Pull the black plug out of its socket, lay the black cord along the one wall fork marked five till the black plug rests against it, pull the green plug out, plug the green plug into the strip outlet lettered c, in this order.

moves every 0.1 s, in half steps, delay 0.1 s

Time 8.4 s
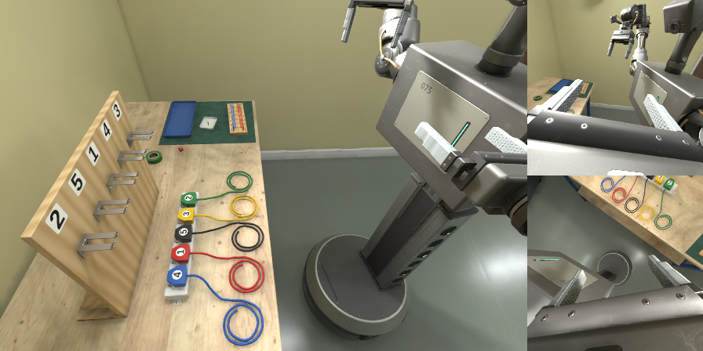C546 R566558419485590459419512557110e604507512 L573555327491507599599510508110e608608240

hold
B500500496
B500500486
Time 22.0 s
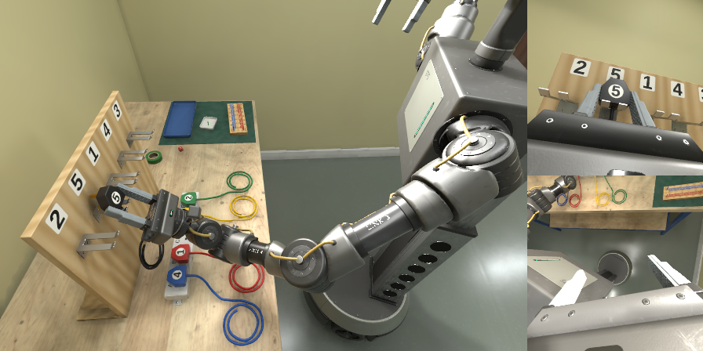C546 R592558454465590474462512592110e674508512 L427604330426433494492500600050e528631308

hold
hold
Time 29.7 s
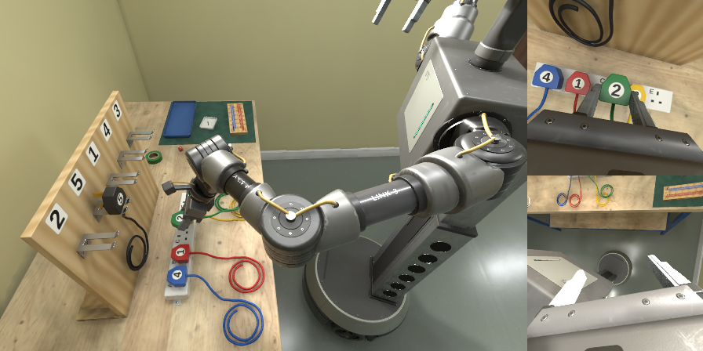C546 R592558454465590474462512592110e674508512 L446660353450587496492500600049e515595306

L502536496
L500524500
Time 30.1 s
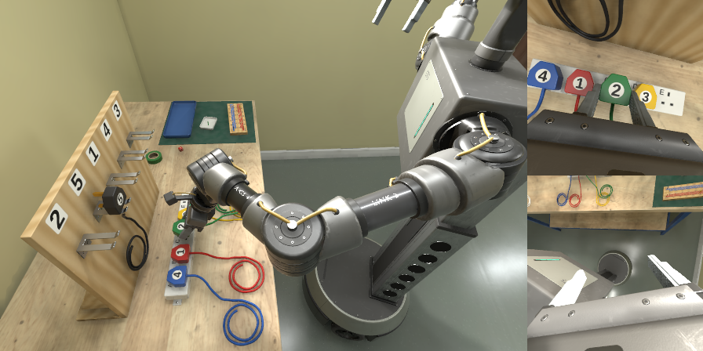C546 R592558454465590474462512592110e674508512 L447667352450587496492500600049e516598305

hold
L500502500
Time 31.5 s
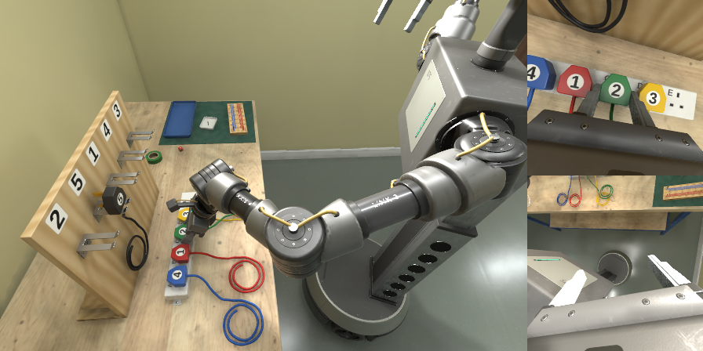C546 R593558454465590474462512592110e674508512 L446673351450586496491500600049e516602306

L502534502
L500522502502502496500
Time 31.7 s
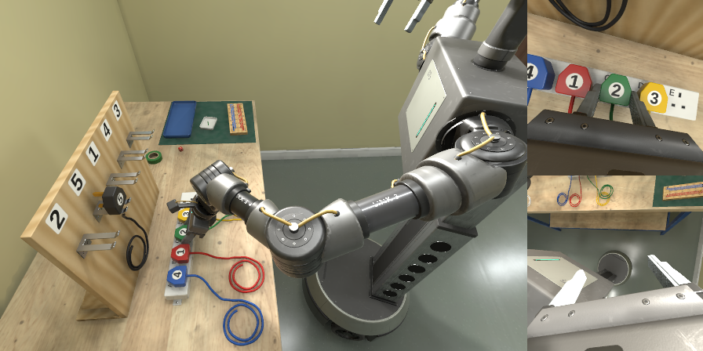C546 R593558455465590474462512592110e673508512 L446674351450586496491500600049e517602306

R490500499 L500506502500502500500
L500490502500502502500
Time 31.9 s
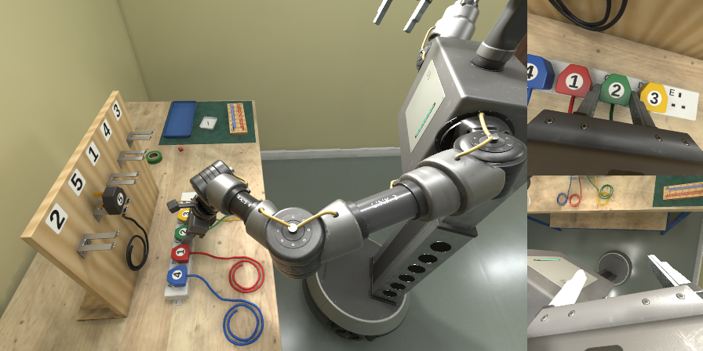C546 R593558454465590474462512592110e673508512 L446674351450586496492500600049e517602306

L500486502500502504500
L500486500
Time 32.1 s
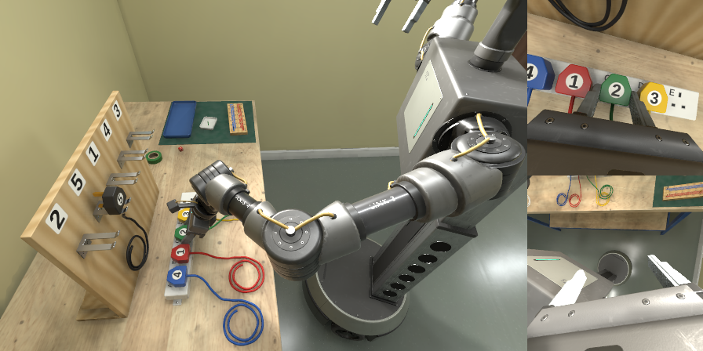C546 R592558454465590474462512592110e674508512 L446674351450586496492500600049e517602305

L500486502500500504500
hold
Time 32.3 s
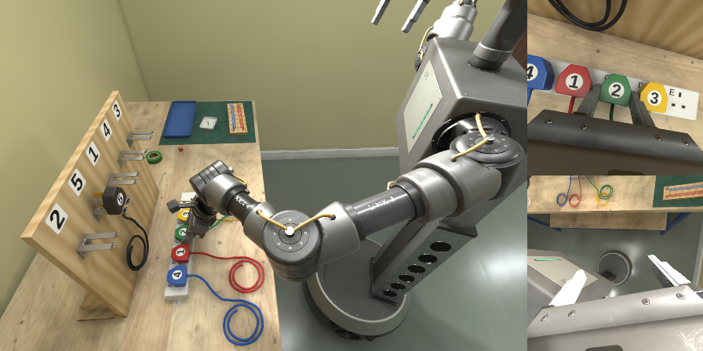C546 R592558454465590474462512592110e674508512 L446674351450586496492500600049e517602305

L500486502
hold
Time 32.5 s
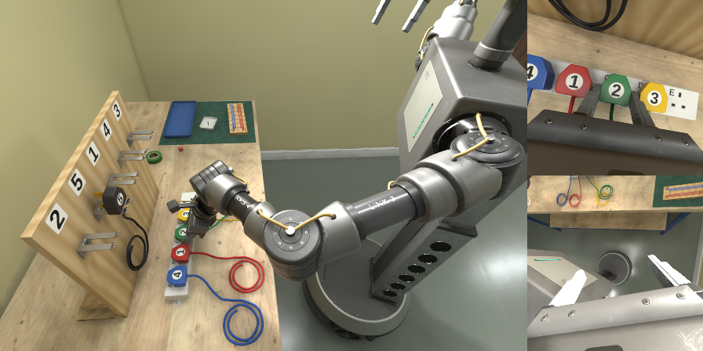C546 R592558454465590474462512592110e674508512 L446674351450586496492500600049e517602305

L500486502500500504510
L500486502500500504507
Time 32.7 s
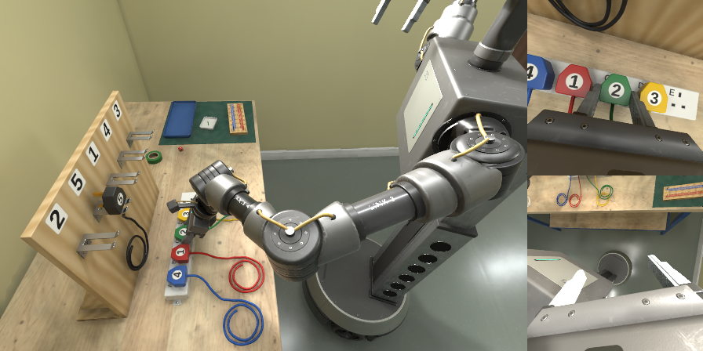C546 R592558454465590474462512592110e674508512 L446674351450586496492500600049e517602305

hold
hold
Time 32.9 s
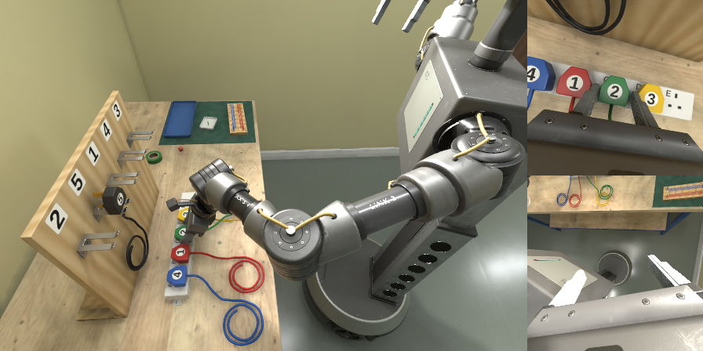C546 R592558454465590474462512592110e674508512 L446672352449586496492499600056e517601305

L506498497
L514486498500500498500
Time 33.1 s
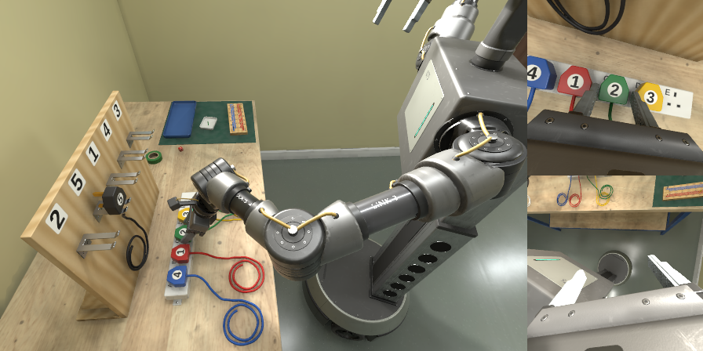C546 R592558455465590474462512592110e674508512 L447672352448585496492499600056e517601304

L522470500
L526458499500502498500
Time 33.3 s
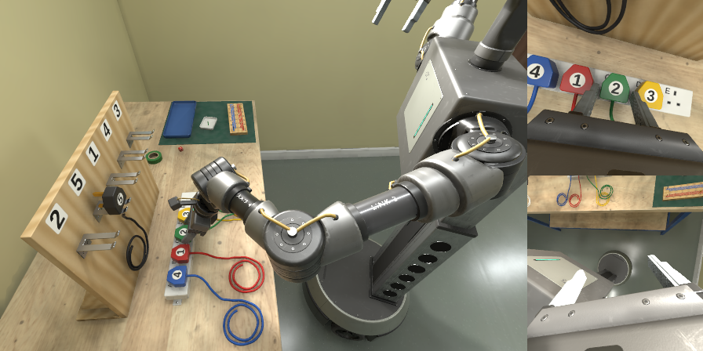C546 R592558454465590474462512592110e674508512 L448670352449586496492499600056e517601304

L527448493500506498500
L524436485500512498500e504448467
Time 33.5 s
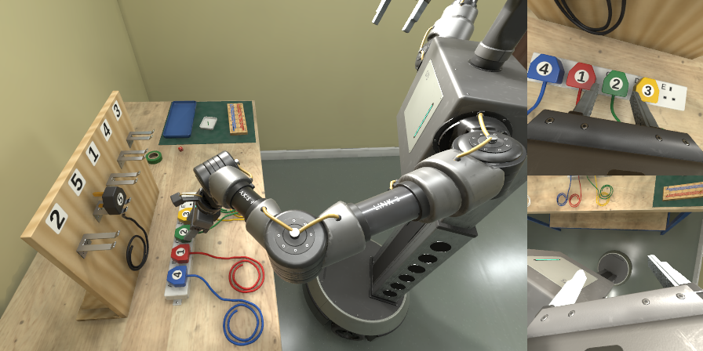C546 R592558455465590474462512592110e674508512 L451664351449586497493500600056e517598301

L521424475500516500500e509432457
L523418471500518500500e514418448
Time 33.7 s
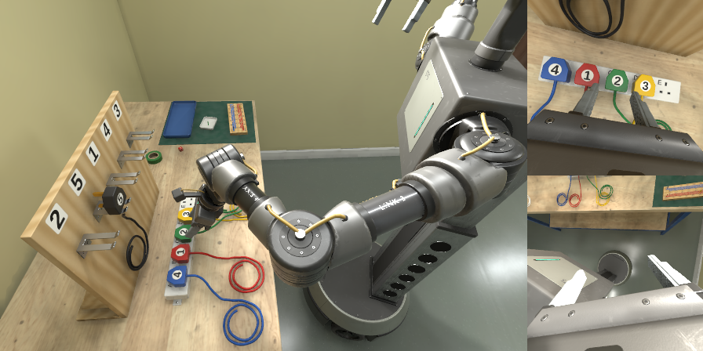C546 R592558455465590474462512592110e674508512 L453659350449586499497500600056e517595299

L523426473500516500500e517426454
Re500502500 L518440480500512498500e513436468
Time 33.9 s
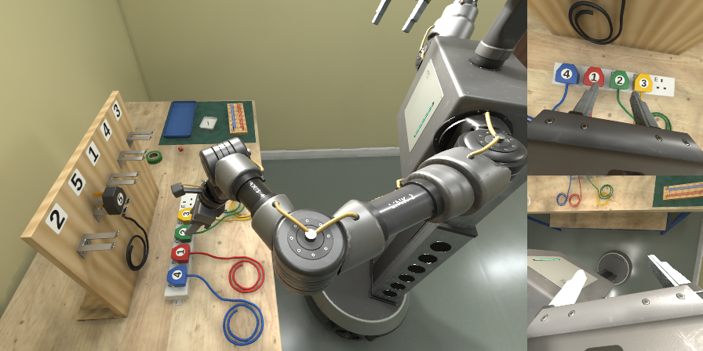C546 R592558454465590474462512592110e674507513 L455651347449586502503500600056e519588294

L511464489500508498500e506460481
hold
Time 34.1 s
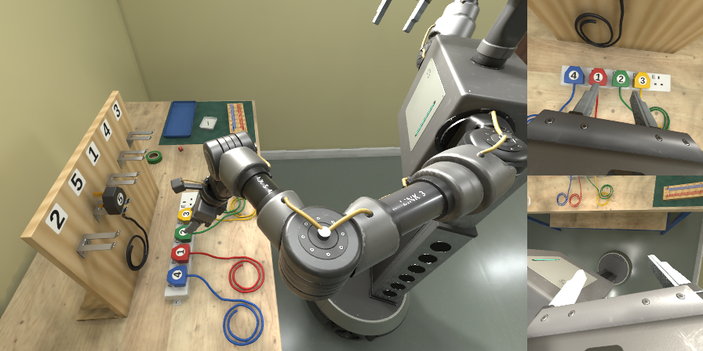C546 R592558454465590474462512592110e673507513 L457646345449586504507500600056e520581291

hold
hold
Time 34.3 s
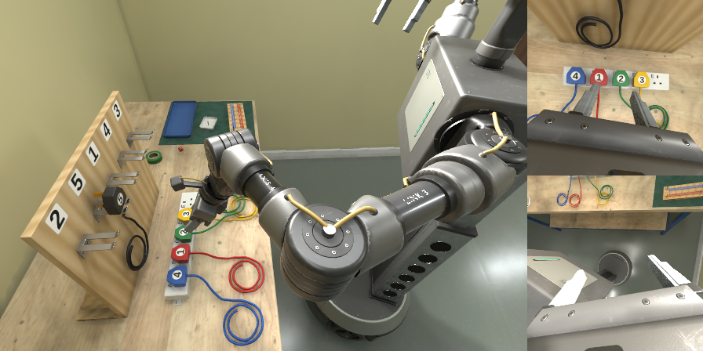C546 R592558455465590474462512592110e673507513 L457644345449586504508500600056e521579289

hold
hold
